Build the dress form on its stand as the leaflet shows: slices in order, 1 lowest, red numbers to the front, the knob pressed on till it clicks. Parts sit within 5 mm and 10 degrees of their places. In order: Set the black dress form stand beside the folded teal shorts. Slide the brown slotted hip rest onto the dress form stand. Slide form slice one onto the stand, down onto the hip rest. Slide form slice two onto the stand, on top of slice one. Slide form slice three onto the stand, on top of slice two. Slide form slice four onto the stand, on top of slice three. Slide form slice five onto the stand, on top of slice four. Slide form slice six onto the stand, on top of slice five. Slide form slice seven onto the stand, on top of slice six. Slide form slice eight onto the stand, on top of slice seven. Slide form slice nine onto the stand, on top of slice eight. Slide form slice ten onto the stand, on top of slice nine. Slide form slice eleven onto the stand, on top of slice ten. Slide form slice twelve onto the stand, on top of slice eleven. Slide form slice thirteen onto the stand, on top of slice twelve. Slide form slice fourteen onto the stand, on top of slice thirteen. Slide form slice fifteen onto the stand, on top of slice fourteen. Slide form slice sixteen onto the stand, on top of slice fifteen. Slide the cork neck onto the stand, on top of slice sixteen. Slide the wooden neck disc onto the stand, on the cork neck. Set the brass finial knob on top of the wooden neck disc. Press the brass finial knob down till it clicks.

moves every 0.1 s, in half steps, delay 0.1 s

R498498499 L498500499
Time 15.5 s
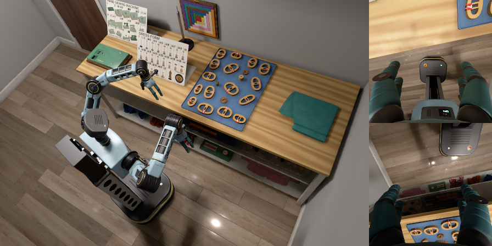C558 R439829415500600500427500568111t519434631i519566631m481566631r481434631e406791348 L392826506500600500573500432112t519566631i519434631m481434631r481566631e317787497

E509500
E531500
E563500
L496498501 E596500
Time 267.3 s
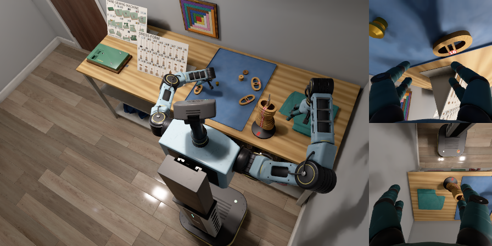C558 R582753390500600500414500551111t519434631i519566631m481566631r481434631e564715317 L469856545471581551413501450076t519546631i519453631m481453631r481547631e431776474

B502503487
B505505472
B507507457
B510509446
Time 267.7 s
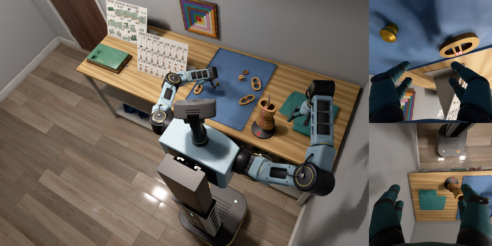C558 R583752386500600500416500554111t519434631i519566631m481566631r481434631e562715315 L476856546473581553411501454076t519546631i519453631m481453631r481547631e435776477

B511511437
B513513431
B513513428
B513513428
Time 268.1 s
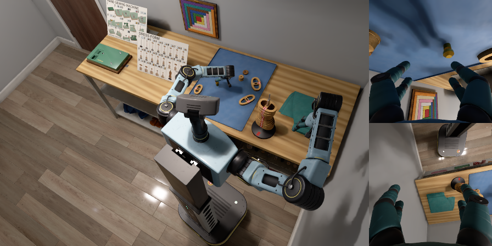C558 R584753371500600500427500569111t519434631i519566631m481566631r481434631e550715304 L508856547483581556404501471076t519546631i519453631m481453631r481547631e456776487

B512512431
B511511438
B510509448
B508507459
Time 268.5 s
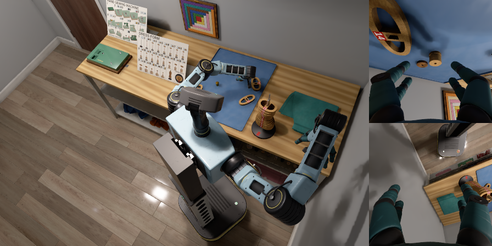C558 R582753354500600500443500582111t519434631i519566631m481566631r481434631e535715296 L544856542495581559400501491076t519546631i519453631m481453631r481547631e480776494

B505505472
B502502487
hold
hold
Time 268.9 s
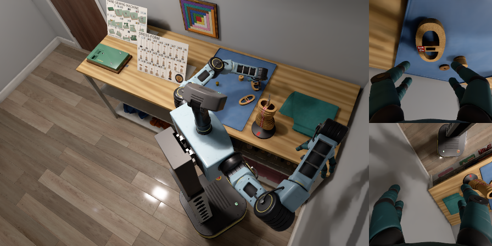C558 R580753347500600500451500587111t519434631i519566631m481566631r481434631e528715293 L559856538501581559400501500076t519546631i519453631m481453631r481547631e491776495

hold
hold
L501518497500498500500t500498500i500502500m500502500r500498500
L500534496500494500500t500495500i500507500m500506500r500494500
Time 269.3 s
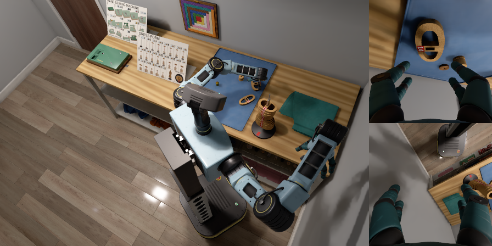C558 R580753347500600500451500587111t519434631i519566631m481566631r481434631e529715293 L559856538501581559400501500076t519546631i519453631m481453631r481547631e491776495

L500546496t500499500i500501500m500501500r500499500
L500550496i500501500m500501500r500499500
L499548498i500498500m500499500r500501500
L499542498500500500500i500499500
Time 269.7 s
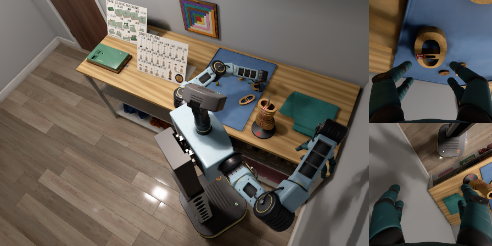C558 R580753347500600500451500587111t519434631i519566631m481566631r481434631e529715293 L559862537499581559400501497071t519544631i519456631m481456631r481544631e494780492

L499526498
hold
L497504499500500500500
hold
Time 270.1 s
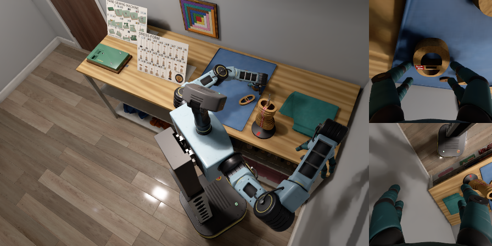C558 R580753347500600500451500587111t519434631i519566631m481566631r481434631e529715293 L560868537499581559400500497073t519545631i519456631m481456631r481544631e496784489

hold
hold
Lt500492500i500512500
hold
Li500510500
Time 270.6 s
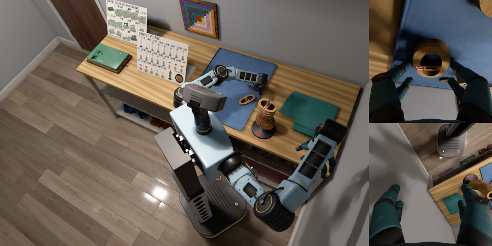C558 R580753347500600500451500587111t519434631i519566631m481566631r481434631e529715293 L559868537499581559400500497070t519543631i519457631m481456631r481544631e496784489

Li500505500
Lt500497500i500507499
Lt499495500i500510498
Lt499494501i500512498
Lt499492500i500513497
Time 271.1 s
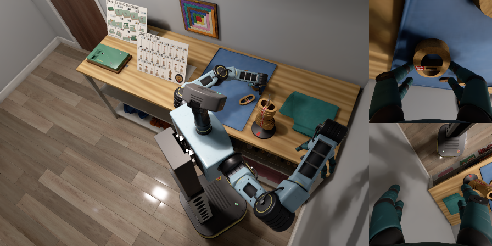C558 R580753347500600500451500587111t519434631i519566631m481566631r481434631e529715293 L559868537499581559400500497057t519539631i519465631m481456631r481544631e496784489

Lt500491500i500514498
Lt501489499i500515498
hold
hold
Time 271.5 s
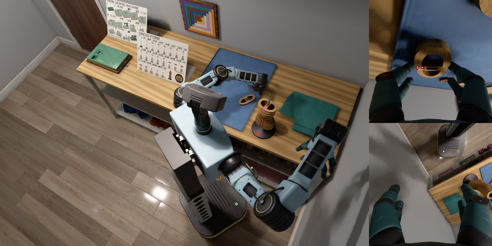C558 R580753347500600500451500587111t519434631i519566631m481566631r481434631e529715293 L559868537499581559400500497056t518538632i519466631m481456631r481544631e496784489

L497474499
L498446497500498500500
L498414489497482499500
L499394477494464499500
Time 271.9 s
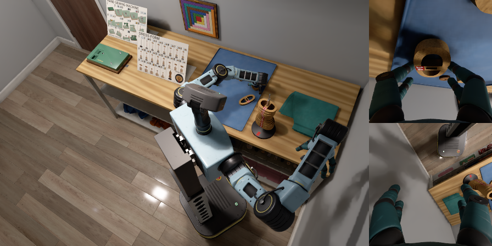C558 R580753347500600500451500587111t519434631i519566631m481566631r481434631e529715293 L559865537498581559400500497056t519538632i519466631m481456631r481544631e495782490

L502390463492438498500
L502394451489418498500
L504402443483406492500
L502406440476402485500
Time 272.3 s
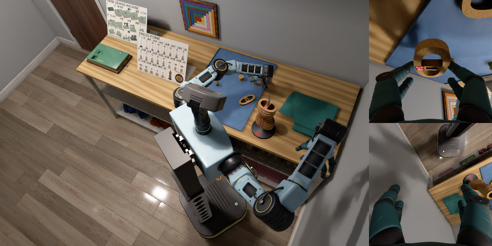C558 R580752347500600500451500587111t519434631i519566631m481566631r481434631e529715293 L560849533484583553405501470056t519538632i519466631m481456631r481544631e498775490

L499410439472400478500
L495410441468402473500
L494410442472402468500
L492412443477402465500
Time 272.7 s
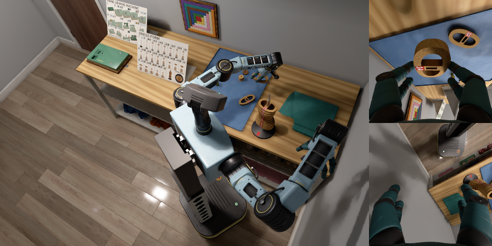C558 R580753347500600500451500587111t519434631i519566631m481566631r481434631e528715293 L560834523471591528434502425056t519538632i519466631m481456631r481544631e503770485

L494410442483402463500
L494410442486402464500
L493408441493400467500
L493406438497398473500
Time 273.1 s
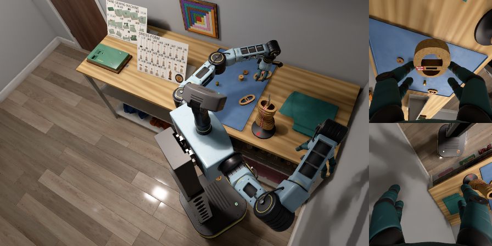C558 R580753347500600500451500587111t519434631i519566631m481566631r481434631e529715293 L560821514482598506481502402056t519538632i519466631m481456631r481544631e495764494

L495406437500396481500
L497406436500396488500
L498406435496394498500
L498406435493394504500
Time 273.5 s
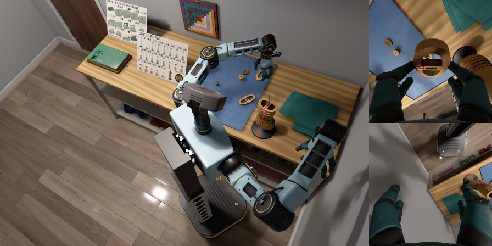C558 R580752347500600500451500587111t519434631i519566631m481566631r481434631e529715293 L560806504494600499537501407056t519538632i519466631m481456631r481544631e487759499

L498408437486396511500
L497410440480398513500
L498412442472400516500e514458481
L497412443466402514500e504460488
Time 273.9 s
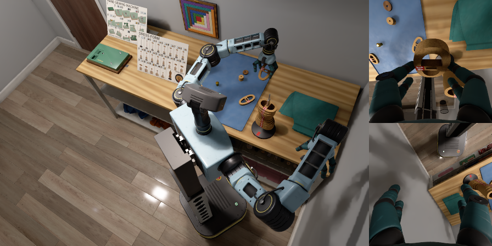C558 R580753347500600500451500587111t519434631i519566631m481566631r481434631e529715293 L560791493494599489582499443056t519538632i519466631m481456631r481544631e489754497

L495414444462404510500
L495414444458404505500
L493420438457404499500
L493430426459406495500
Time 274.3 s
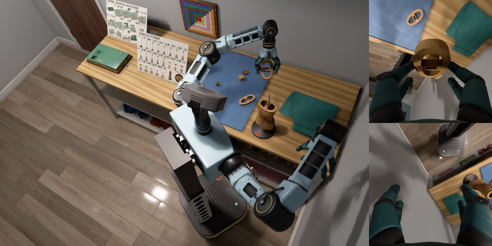C558 R580753347500600500451500587111t519434631i519566631m481566631r481434631e529715293 L560777484500595468600498494056t519538632i519466631m481456631r481544631e487749497

L492452406465412494500
L490474385471418492500
L490494373476426492500
L490504373480434491500
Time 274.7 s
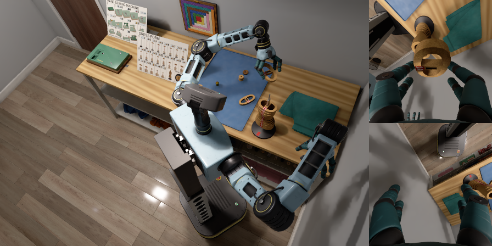C558 R580752347500600500451500587111t519434631i519566631m481566631r481434631e529715293 L560768470522587456590499543056t519538632i519466631m481456631r481544631e478749502

L493506393485448491500
L492506417488462493500
L495504448492478495500
hold
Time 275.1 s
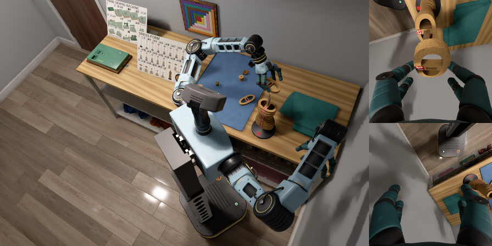C558 R580753347500600500451500587111t519434631i519566631m481566631r481434631e529715293 L560769452540582459572500570056t519538632i519466631m481456631r481544631e472749504

hold
hold
hold
hold
L496516498501500497500
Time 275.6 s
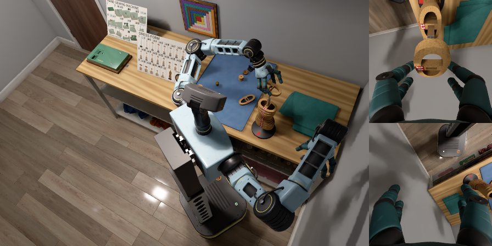C558 R580753347500600500451500587111t519434631i519566631m481566631r481434631e529715293 L560769449542581459569501573056t519538632i519466631m481456631r481544631e472749504

L498532497
L500546496501498494500
L500552496
L500558496
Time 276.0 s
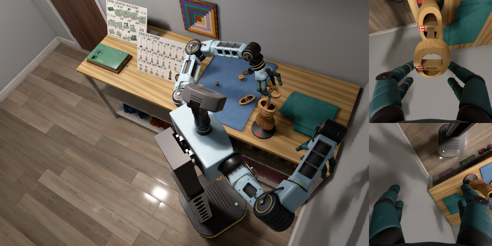C558 R580753347500600500451500587111t519434631i519566631m481566631r481434631e529715293 L560774449544580460568499573056t519538632i519466631m481456631r481544631e471751505

L498562497
L497564499
L497564499
L497556499
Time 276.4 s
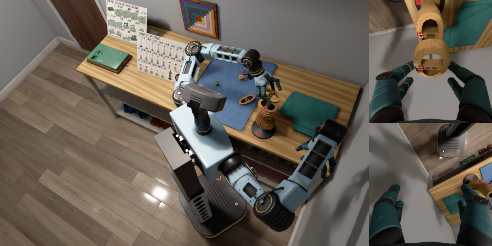C558 R580753347500600500451500587111t519434631i519566631m481566631r481434631e529715293 L561784448545580460568498573056t519538632i519466631m481456631r481544631e470754506

L497546499
L497536499
L497534499
L497540499
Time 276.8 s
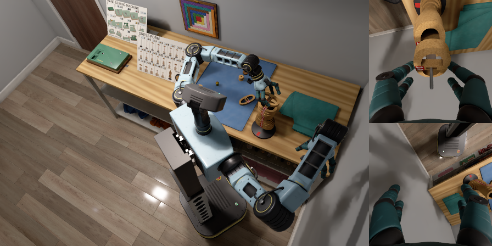C558 R580753347500600500451500587111t519434631i519566631m481566631r481434631e529715293 L561792448545580460568498573056t519538632i519466631m481456631r481544631e469758506

L497550499
L497552499
L497546499
L497530499
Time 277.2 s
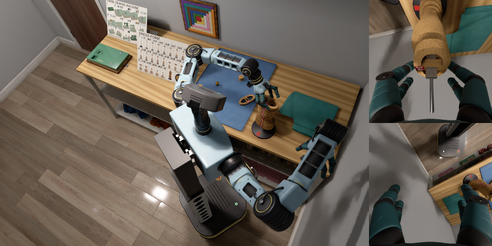C558 R580753347500600500451500587111t519434631i519566631m481566631r481434631e529715293 L560800448545580460568498573056t519538632i519466631m481456631r481544631e469760507

hold
hold
hold
hold
hold
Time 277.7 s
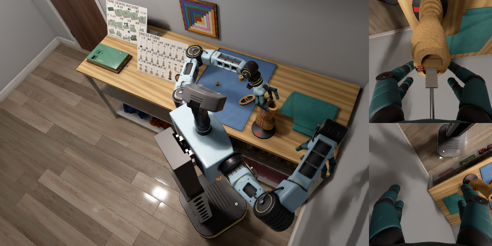C558 R580753347500600500451500587111t519434631i519566631m481566631r481434631e529715293 L560802448545580460568498573056t519538632i519465631m481456631r481544631e469762507

Lt500499500i500501500
L497498499t500499500
L496496500t500501500i500499500m500499500r500501500
L493494504t500503500i500498500m500496500r500504500
L481490515i500498500m500499500r500501500
L464484533m500502500r500498500
L440476555t500503500i500493500
